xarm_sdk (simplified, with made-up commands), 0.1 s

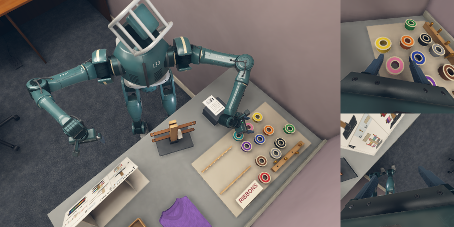R 433 -319 222, 0 0 -100, 0 -100 0, 110. L 441 523 70, 2 78 -62, 100 -4 0, 71. Base. Camera 821 12 1274, -41 7 -91, 19 98 -1
right.set_servo_cartesian([432.5, -318.6, 221.8, -179.9, 0.0, 0.0])
right.set_gripper_position(850)
left.set_servo_cartesian([441.2, 523.4, 70.2, -179.5, -51.5, 87.6])
left.set_gripper_position(550)
base.move(0.0, 0.0, 0.0)

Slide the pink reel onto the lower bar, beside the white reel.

right.set_servo_cartesian([432.6, -318.6, 221.9, -179.9, -0.1, -0.1])
left.set_servo_cartesian([441.2, 525.9, 69.5, -180.0, -52.0, 87.7])
base.move(0.1, -0.1, 0.0)
